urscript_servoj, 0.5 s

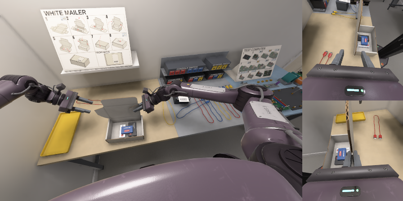R joints 67 47 -89 99 -32 16 54, 490 3 155, 7 82 -57, 100 -8 0, 7. L joints 88 58 -100 73 -66 50 17, 532 260 206, -6 -75 -66, -100 8 0, 55. Torso joints 832. Base. Camera 129 -15 686, 60 -14 -78, -22 -98 0
servoj([1.1693, 0.8192, -1.5496, 1.7244, -0.5660, 0.2855, 0.9369]) # right
rq_move(239) # right
servoj([1.5392, 1.0060, -1.7402, 1.2683, -1.1506, 0.8657, 0.2956]) # left
rq_move(129) # left
set_torso([0.832])
set_base([0.000, 0.000, 0.0000])

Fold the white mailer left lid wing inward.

servoj([1.1695, 0.8205, -1.5504, 1.7321, -0.5659, 0.2783, 0.9351]) # right
rq_move(254) # right
servoj([1.4131, 0.8198, -1.7583, 0.9858, -1.0826, 1.0192, 0.2026]) # left
set_base([0.000, 0.000, 0.0006])
